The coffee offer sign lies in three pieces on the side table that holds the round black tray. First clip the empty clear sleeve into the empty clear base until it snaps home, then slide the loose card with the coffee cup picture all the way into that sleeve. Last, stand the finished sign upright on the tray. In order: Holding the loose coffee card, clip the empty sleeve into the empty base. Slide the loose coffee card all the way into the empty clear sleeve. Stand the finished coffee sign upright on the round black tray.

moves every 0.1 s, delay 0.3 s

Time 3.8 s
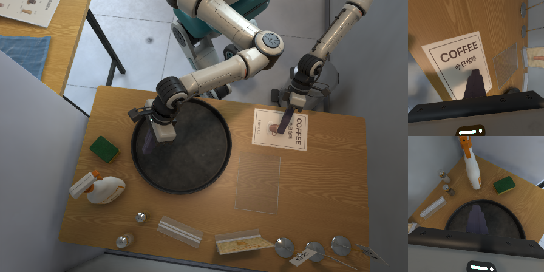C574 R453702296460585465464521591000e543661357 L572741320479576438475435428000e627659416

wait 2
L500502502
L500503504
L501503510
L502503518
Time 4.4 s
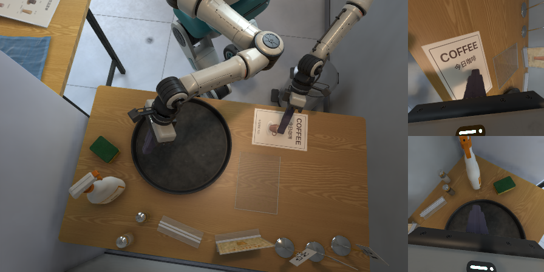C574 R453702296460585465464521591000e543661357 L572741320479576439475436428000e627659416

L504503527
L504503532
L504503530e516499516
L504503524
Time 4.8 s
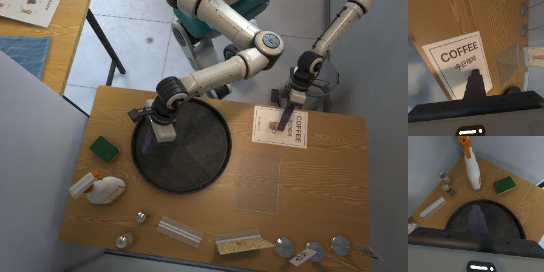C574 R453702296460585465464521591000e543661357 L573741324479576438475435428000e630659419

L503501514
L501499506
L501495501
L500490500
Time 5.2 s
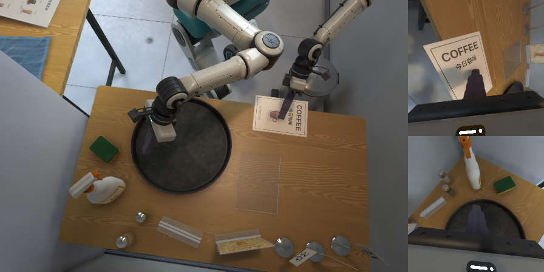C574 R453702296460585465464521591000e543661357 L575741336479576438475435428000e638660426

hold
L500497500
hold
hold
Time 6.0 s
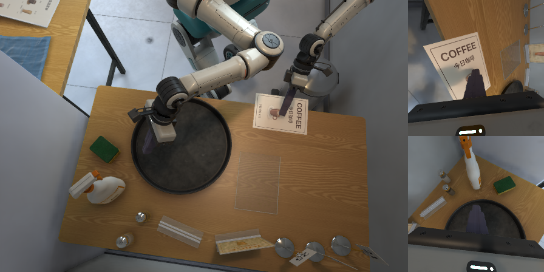C574 R453702296460585465464521591000e543661357 L575738337479576439475436428000e638657426

R507503484504485509500 L526501520482496504500e513560568
R507503483504485509500 L527500520482496504500e503558572
R507503483505485509500 L528500521482495504500e492553573
R507503483505485509500 L528500521482495503500e484546569
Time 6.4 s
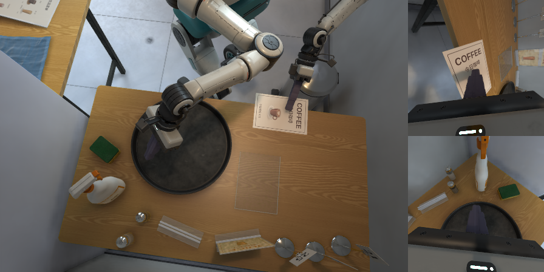C574 R455703291458583463448511585000e543664358 L583739343479563426482423439000e648673444

R507503484504486508500 L525500520483496503500e478538562
R507503486503487508500 L523500518484496503530e470536555
R506502486503487508500 L518500513484497503500e457541547
R506503485504487508500 L511504507484498503500e441549536
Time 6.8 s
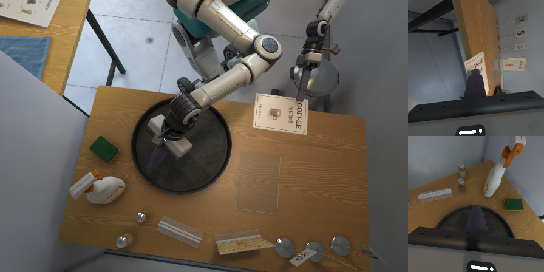C574 R458704283456580460430497571000e543668359 L595739352481541411491409460000e647695474

R506504485504487508500 L507509502484498503500
R507504484504486508500 L505512497485498502500
R507503483505485509500 L502512491488499502500
R507505482505485509500 L499506481493499501500
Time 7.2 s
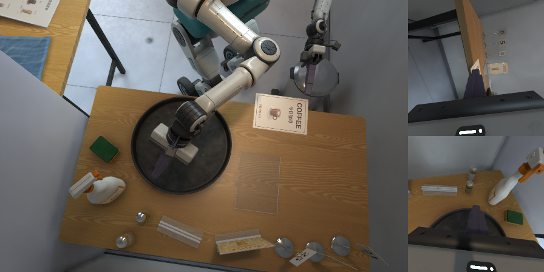C574 R461706277454577456418483555000e542671359 L603739357483518403497402483006e630712494

R507505482504485509500 L497500474
R507505482504485509500 L496499472
R507506482504485509500 L497500478500500500470
R507506481505485509500 L499500489
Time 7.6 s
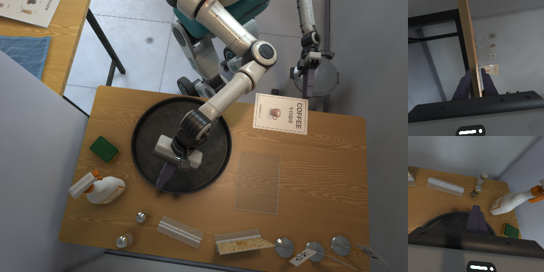C574 R464708269455575451411469534000e541674358 L603743353484500401500400500030e606727492

R507506481505485509500
R507507482504485509500 L500499500
R507508481504485509500
R507509481504485509500
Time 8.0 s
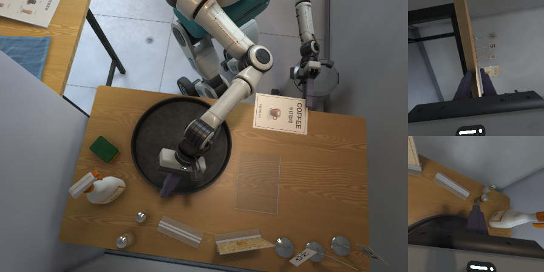C574 R466710261456573447412455511000e538677357 L602743344484500401500400500015e606728484

R506509481504485509500
R506509481505485509500
R507509480505485509500
R507509480504485509500
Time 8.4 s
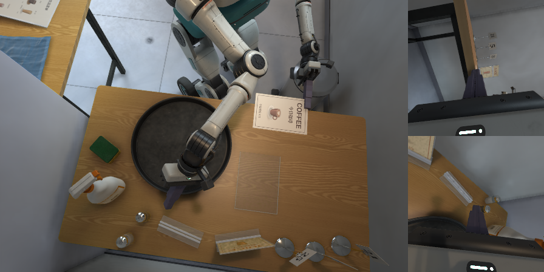C574 R469714253459571443419443487000e535680355 L602743344484500401500400500000e606728484

R507509481504485509500
R507509481505485509500
R506509481505485509500
R506509481504484509500
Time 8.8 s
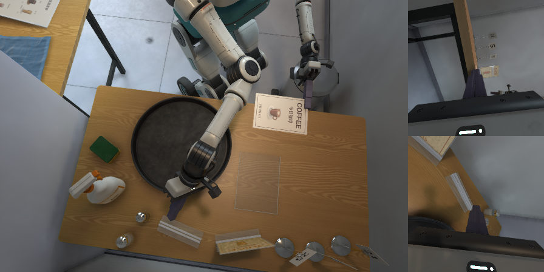C574 R472718244463570439433434466000e530683351 L602743344484500401500400500000e606728484

R506511482504485508500
R506514485504487507500
R504517489503489506500
R502520494502492505500
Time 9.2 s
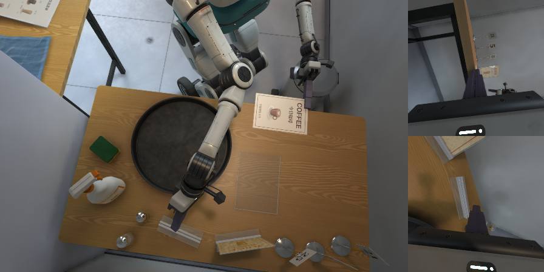C574 R474722235467570436453430447000e524684347 L602743344484500401500400500000e606728484

R501519499501495503500
R501511500
R500503500500499500500
R500500500
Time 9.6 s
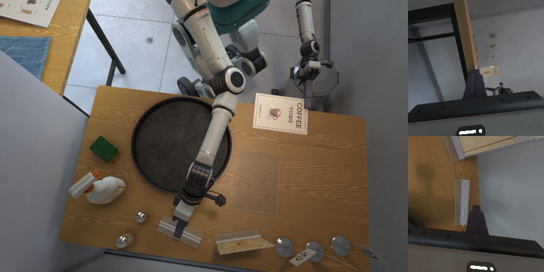C574 R476729230471571435469429436000e519686345 L602743344484500401500400500000e606728484

hold
R500501500
R500505500
R500510500
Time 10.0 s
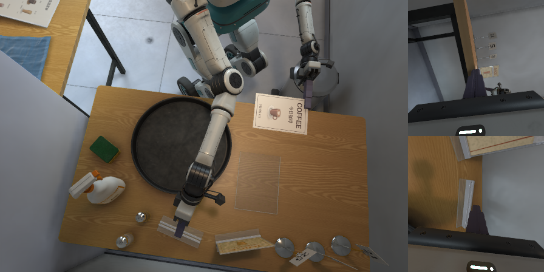C574 R476732230472570435472429435000e518688346 L602743344484500401500400500000e606728484

R500511500
R501509501500501500500
R502505503500505500500
R505501505500509500500
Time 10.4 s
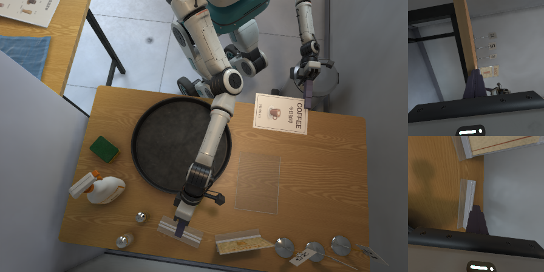C574 R476734230472571435472429435000e517689346 L602743344484500401500400500000e606728484

R507502507501511500500
R507501508501513500500
R508501508500514500500
R508501508500514500500
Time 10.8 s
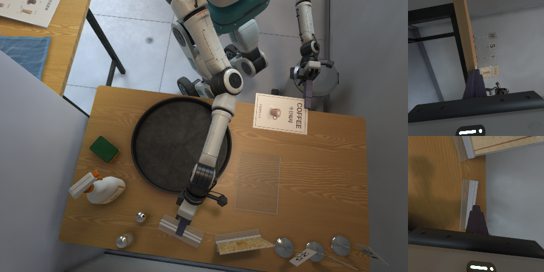C574 R477736231467570437467429438000e518689347 L602743344484500401500400500000e606728484

R507501508500514499500
R506501507500513499500
R505501506501510500500
R503499504501507500500
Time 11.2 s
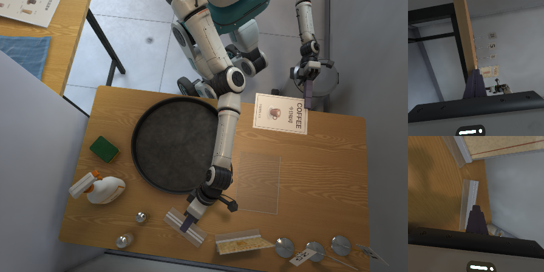C574 R480736235455570445456429445000e519688347 L602743344484500401500400500000e606728484

R502495502
R501489500
R500484500
R500484500
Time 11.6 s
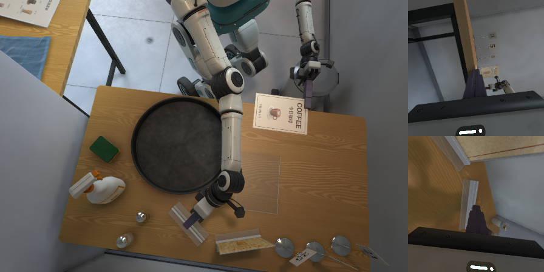C574 R482736238447571453447429453000e518685344 L602743344484500401500400500000e606728484

R500491500
R500498500
hold
hold
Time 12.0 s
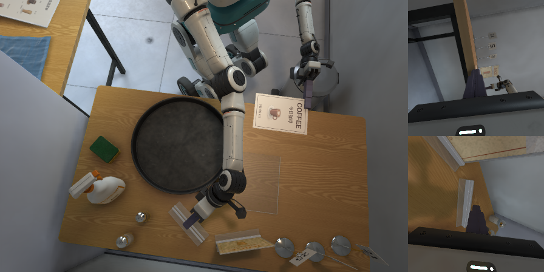C574 R483730238447571453447430453000e520683344 L602743344484500401500400500000e606728484

R503494500495498502500
R507488499491495503500
R511484500488493504500
R511480500485493505500
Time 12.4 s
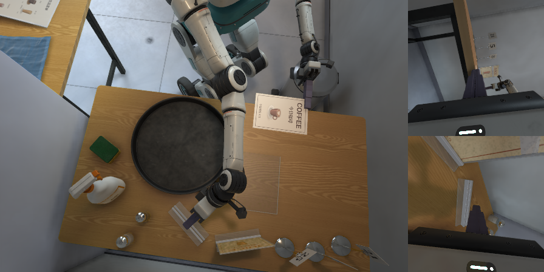C574 R483729237447570453447429453000e520683344 L602743344484500401500400500000e606728484

R513479500484492505500
R513477500484492505500
R513478501484492505500
R514478501484492506500
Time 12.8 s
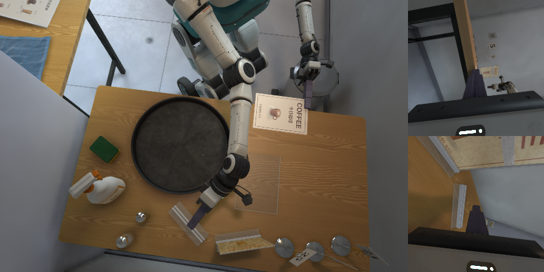C574 R487722237449556435457417464000e528690354 L602743344484500401500400500000e606728484

R513478501484492506500
R513477501484492505500e490526520
R514477501483491505500e480531517
R514477501483491505500e478529514
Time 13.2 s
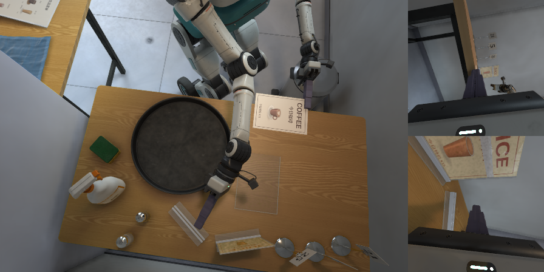C574 R493712238454534418468407480000e533699366 L602743344484500401500400500000e606728484

R515478502484491505500e475526512
R515478504485491506500e475523510
R517479506485490506500e479518510
R521480507486489507500e481515510 L500498500
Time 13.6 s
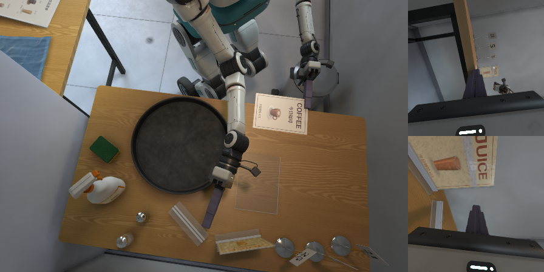C574 R500702238464509407477403500000e526710374 L602743344484500401500400500000e606728484

R523481509488488507500 L500488502
R524483512489487508500 L502475503499500499500
R527485514490486509500 L509464500497502494500
R529487515492486509500e487509510 L515458496495504489500
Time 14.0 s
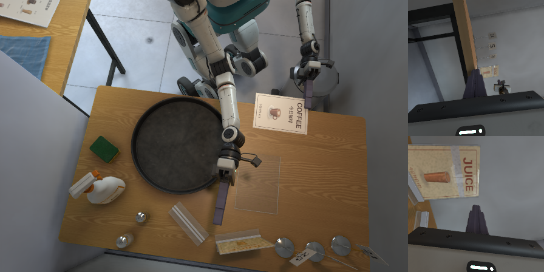C574 R508693241479486403486403517000e517719378 L602742344484500401500400500000e606728484

R529486516492486509500e504503512 L519455494493505486500
R529487517493485510500e505502510 L520455494493506485500
R529492517494485511500e499502507 L519457493493506485500
R528496516497485511500e496503505 L517458493492505485500
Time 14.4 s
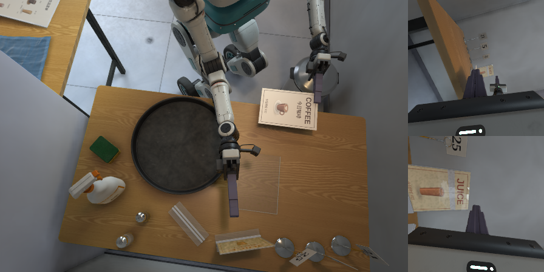C574 R521686246503472404494404528000e510724383 L607726344480496402489401506000e618723485

R525499515499485511500e496502502 L514460493492505485500
R522506513502485511500 L511462492493505485500
R518511510505486511500 L508464492493505485500
R514516508507488512500 L505465492492505485500
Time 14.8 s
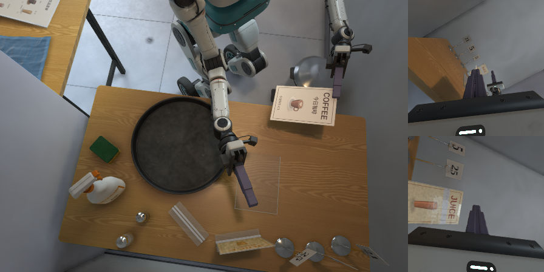C574 R533683253529468410503406534000e511724387 L614707340470490405468407520000e630715480

R511520507509489512500e489502493 L502467492492505485500
R508523506511490512500e487502490 L499468491493505485500
R506523505511490512500e489500488 L498470491493505485500
R506523505511490511500e490498486 L498470491493505485500
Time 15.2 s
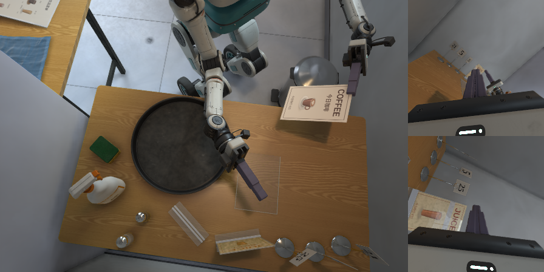C574 R541689258550483415513404527000e510725386 L617691337460487409450420533000e637708474

R506524505512491512500e489498484 L498470491493505485500
R506524506512491512500e488497483 L497470491493505486500
R505523506511491512500e488495482 L497471491493505486500
R505522507511490511500e489494480 L497471491493505485500
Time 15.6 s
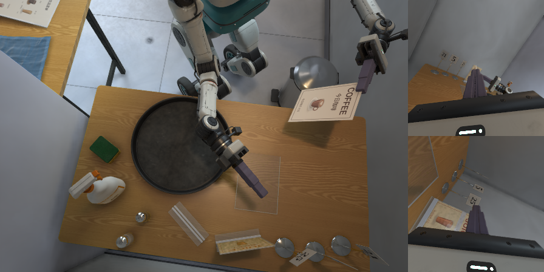C574 R544700260563507423526404512000e504725381 L617678333450487414437438546000e641702465

R505523507512490511500 L498471491493505485500
R505523507511490512500 L498471491492505485500
R505523507511490512500 L498470491492505485500
R504523507512491512500 L497471492493505485500
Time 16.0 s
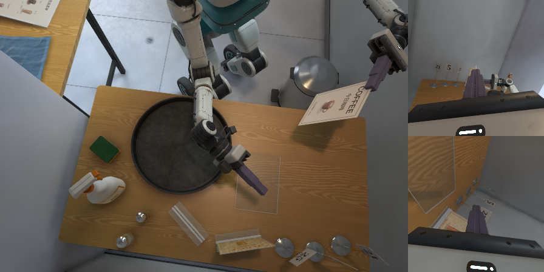C574 R546710263570532436541409500000e499723374 L615665329441490420429459557000e643694455

R503523508512491512500 L497472492493505485500
R503522508511490511500 L498473492493505486500
R504522508511490511500 L499478493495504489500
R503522508511491512500 L499484494496502492500
